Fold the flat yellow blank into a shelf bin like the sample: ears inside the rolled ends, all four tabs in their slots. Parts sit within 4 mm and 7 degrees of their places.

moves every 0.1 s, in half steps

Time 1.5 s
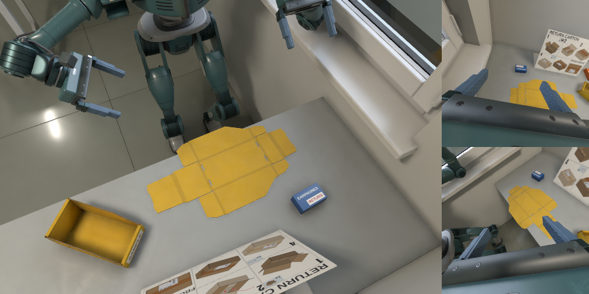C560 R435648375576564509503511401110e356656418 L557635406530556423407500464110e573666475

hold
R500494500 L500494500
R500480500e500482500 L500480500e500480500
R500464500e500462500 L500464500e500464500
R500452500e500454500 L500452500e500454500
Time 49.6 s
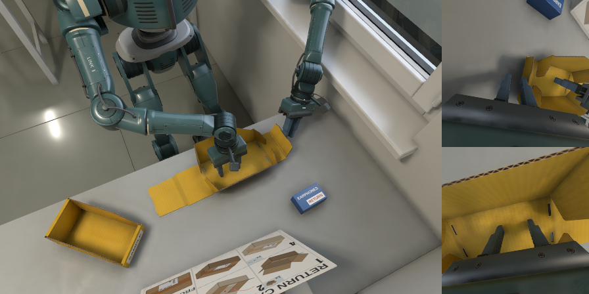C560 R502727359506599487411500455050e425660370 L553718388479586453419458459020e574637479

L490484484501506518538
L486488484501504518500
L481492479501504518500
L473494477499504518500
L465496473500506516506
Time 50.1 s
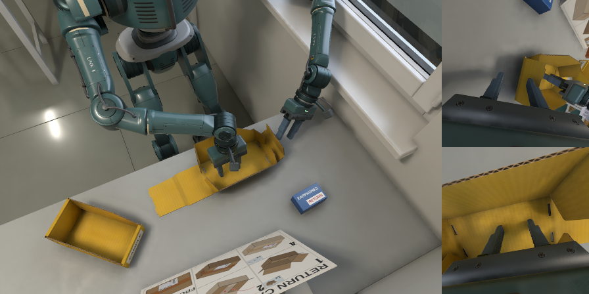C560 R502727359506599487411500455050e425660370 L549715384463582455425446462053e573641477

L461500471504506510500
L459502469506504506481
L453500469506502502500e487488460
L451498470
L467498479
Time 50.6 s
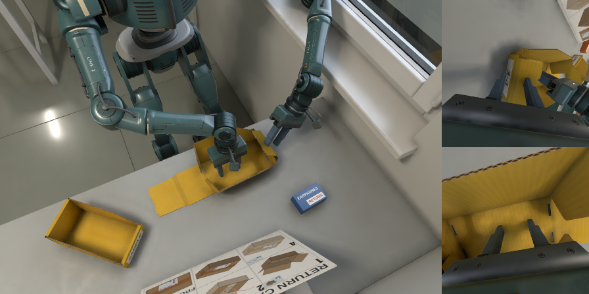C560 R502727359506599487411500455050e426660371 L537713377457581459427443464037e570641467

L488502492
hold
hold
hold
L510486504508502486500
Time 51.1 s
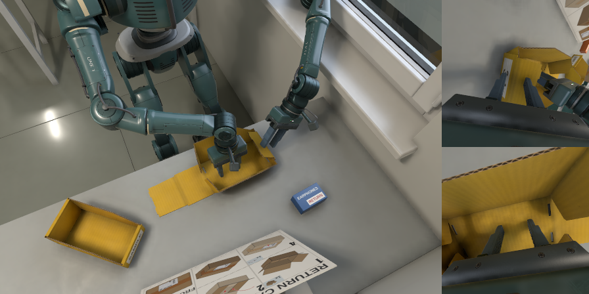C560 R502727359506599487411500455050e426660371 L535713376458581459427443463037e569641466

L520468509517502473500
L522456509521502467500
L516454506521502467500
L506452500521502465500
R498518500 L496454494519506467523
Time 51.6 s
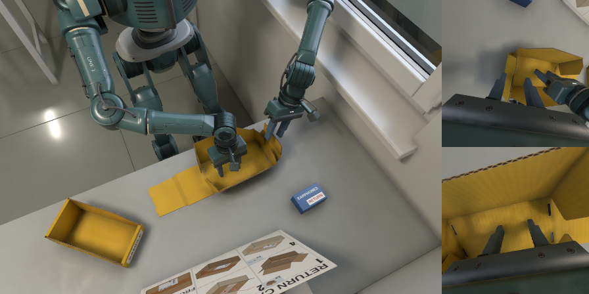C560 R502727359506599487411500455050e426660371 L539702378482595474414472457038e567624460

R498490500 L490470492507534474500
R496456498500500500480 L488488492492566486500
R494416496 L484496496486582492500
R486398496 L482496495484582494500
R463410483 L474498491486570494500
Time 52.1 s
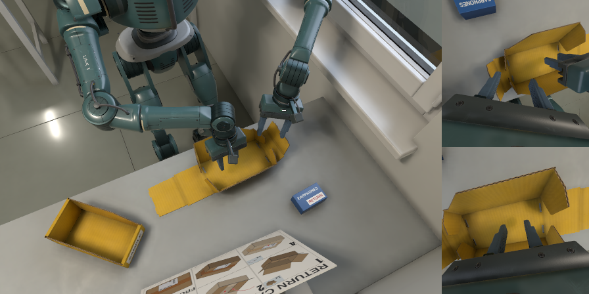C560 R501712358506599487411500455032e423654367 L536697376484596478401485509060e565623456

R439430472 L466502487490558496500
R417460463 L457504483490556496500
R407482457500500500500 L453510481490560494500e481514469
R403496455494500496500 L457518483488564494500e479514467
R403498455486500494500 L462528487488564494500
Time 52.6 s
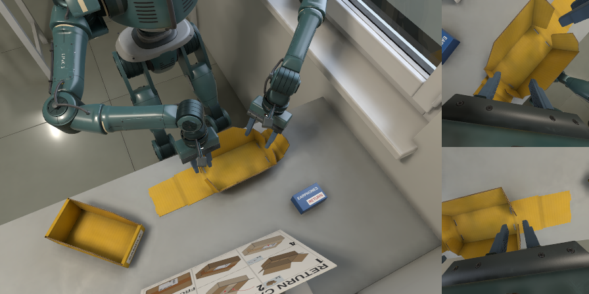C560 R480702349508599486411500455030e401649362 L525699372477595481421492560060e561627450

R401498455480500491500 L472538493488564496500
R403500455476500489500 L480544495488560496500
R403510455476500487500 L490554498492542496500
R405522457476500487500 L494558500496524498500
R415540459476500487500 L500556500498510498500
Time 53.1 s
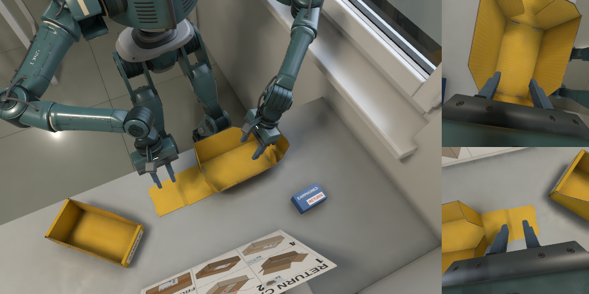C560 R454704337517593466411500455030e371648367 L521711371472595486454499589060e558636446

R425556464476500489500 L500550500
R435562468478502489500 L500542500
R445558474480500489500 L500532500
R457548479484500492500 L500518500
R469536483488500496500
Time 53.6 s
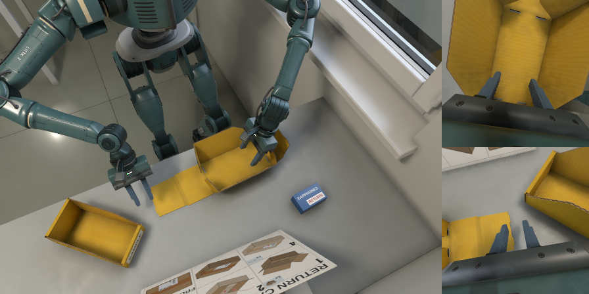C560 R438718330526583450411500455030e355649376 L521721371473595486455500589060e556641445

R484520492494500498500 L500502500
R494508498
hold
hold
R498516502500502500500e502500498 L502518500
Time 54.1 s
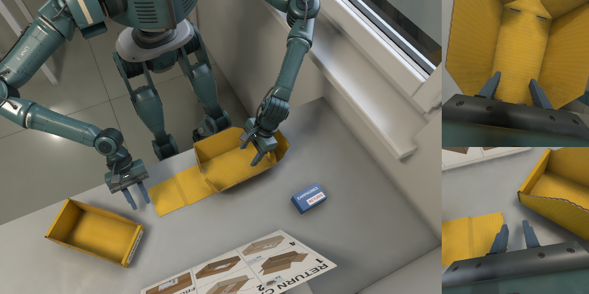C560 R436720329527581448411500455030e354650377 L521721371473595486455500589060e556642445

R496532506e504506498 L504536500
R496536504 L504540500
R500528504 L502530500
R508516504 L502524502
R516508506 L502524502500500500500
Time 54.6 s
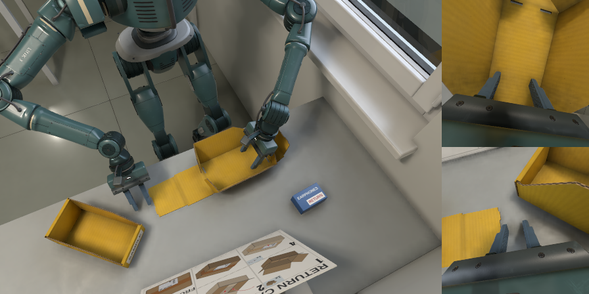C560 R435726330526581447410500455031e355652377 L521726371472595486455500589061e555645444

R522508511
R522508511
R518508509
hold
hold
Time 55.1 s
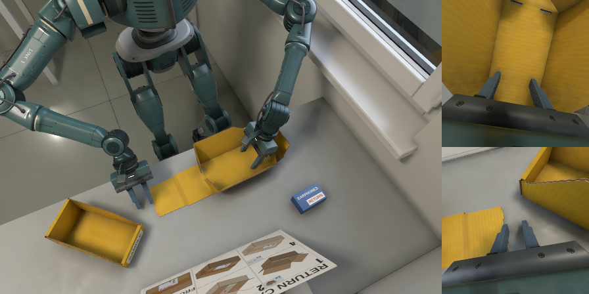C560 R437726331525581446410499456028e357653377 L521726371472595486455500589061e555645444

R510508502
R506504502
R506488502
R510468504
R516450506
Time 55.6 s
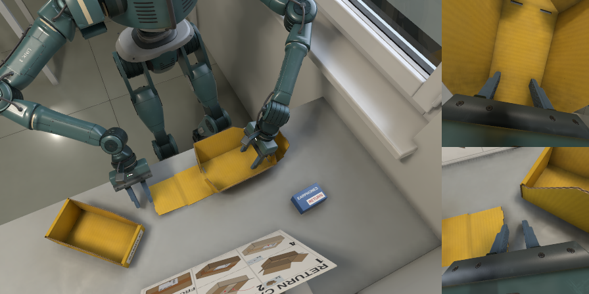C560 R437722331525581447410499456030e356652377 L521726371472595486455500589061e555645444

R520452509
R510484504
R496524496
R486548492
R486548492
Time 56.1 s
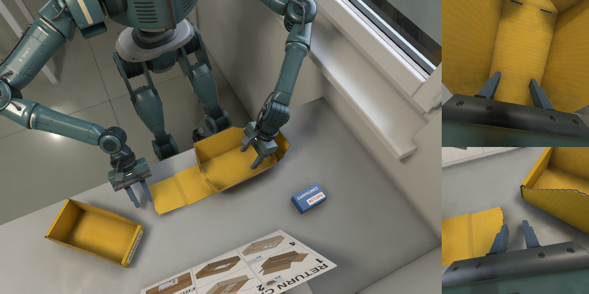C560 R437723331526581447410500455030e355651377 L521726371472595486455500589061e555645444

R498530498
R510508502
R514484504502500496500e500490496
R512466504504500492500e492478498
R518454507508498484500
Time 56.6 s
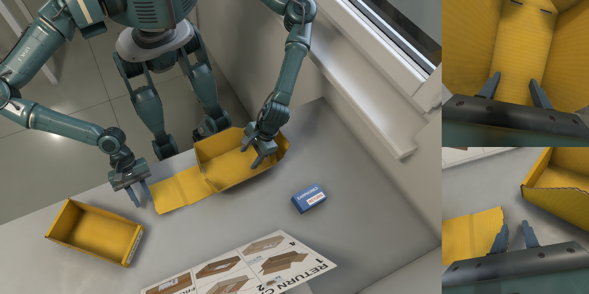C560 R438721331529581449410504456029e355650377 L521726371472595486455500589061e555645444

R524454511513498476500
R532458513519498475500
R535466517523496479500
R543480519526494485500
R547498521530492491515
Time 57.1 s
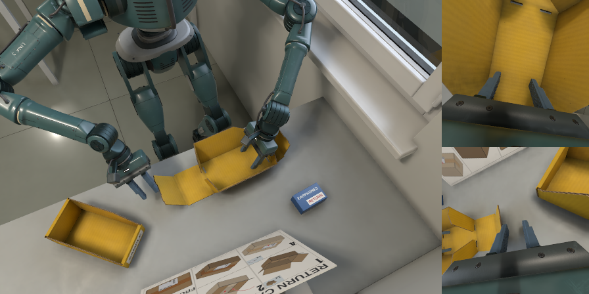C560 R445712335544583465414527457030e353646377 L521726371472595486455500589061e555645444

R549508522530492493500
R543506517528492495528
R534492515528492497500
R530472513526490497524
R537460517524490495500
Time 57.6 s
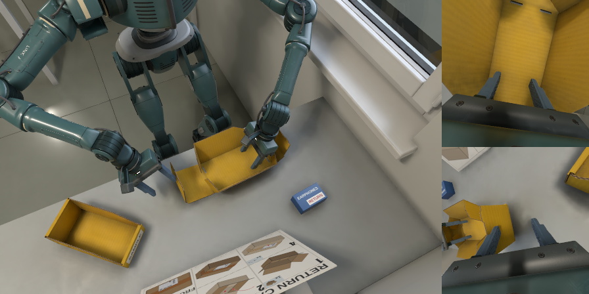C560 R455709339549587489418541459070e360647373 L521726371472595486455500589061e555645444

R551460524520492491520
R563468530514496490500
R569482532508500490496e535504483
R577494536504500492500
R579504536504500492475
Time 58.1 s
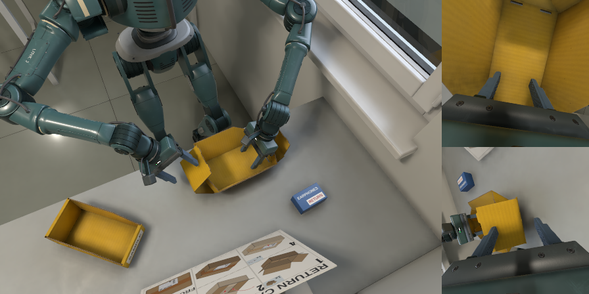C560 R472703348556583499423551461072e369648368 L521726371472595486455500589061e555645444

R577506536504500492500
R571506532504500492493
R555510526500500502500
R539526517496500514500
R528542513491500522500
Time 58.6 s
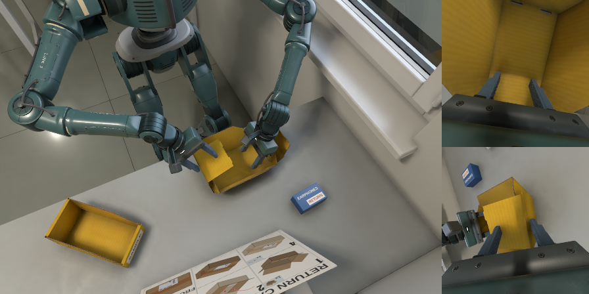C560 R486705355554584498422549461061e381651365 L521726371472595486455500589061e555645444

R520538507489500522495 L500522502
R506524500489500522500 L504508502
R500520496491500518500 L506490504
R500512496494500510500 L508468506502500494500
L508446504504500490540
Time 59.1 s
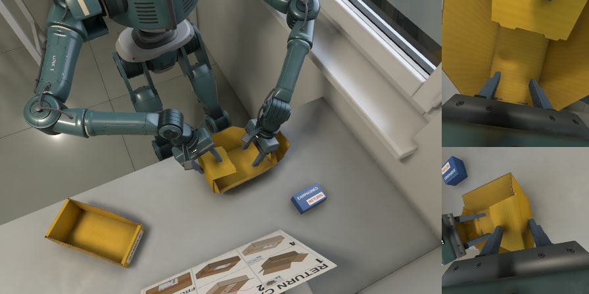C560 R488710356542590492416535458056e391652363 L522722371474596487455500589060e556643445

R498502500500500502500 L510442504506500484540
R498502500 L516448508509500480540
L526458515511500480540e498448494
L537466517511500480532e500456496
L543478519509502480500
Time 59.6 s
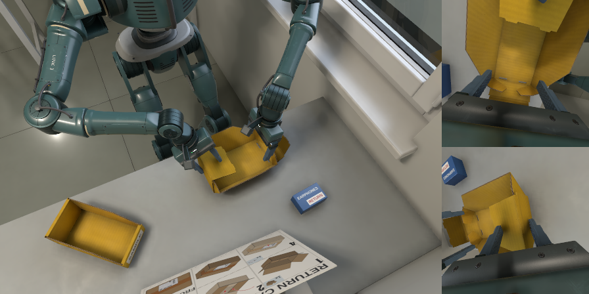C560 R488710356541591492416534458056e391652363 L529710375491599495455500589101e556630444

L541492521509502482500
L537498519506500486500
L531506517506500490500
L522512509
L512516504
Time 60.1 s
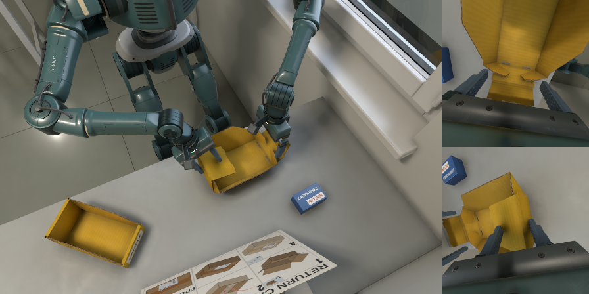C560 R488710356541591492416534458056e391652363 L537710379500600500456500590110e557628445

L506512502
L502506500
hold
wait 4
R500502500
hold
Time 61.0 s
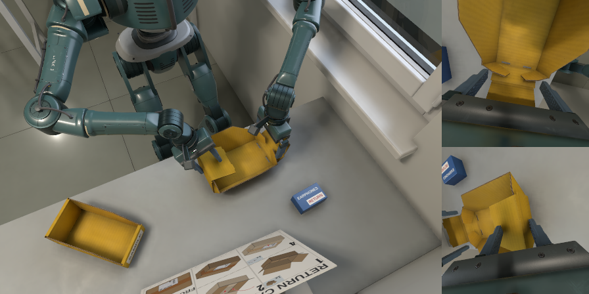C560 R488710356541591492416534458056e391652363 L537711379500600500456500590110e558629445

hold
L500510500
R500502500 L502522500500498500500
L500526500
L496520498500500500488
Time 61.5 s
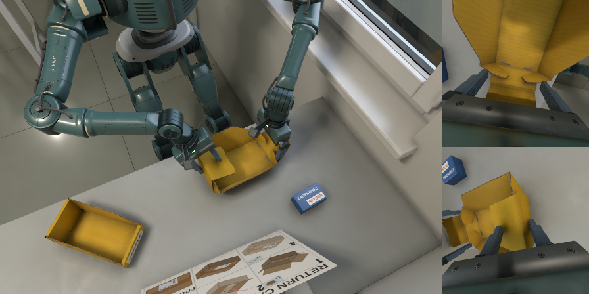C560 R488710356541591492416534458056e391652363 L538714379500600500455500589109e557630445

L492518498
L492520498500500500481
L492522500
L492522500500500500485
L494522502502500500500
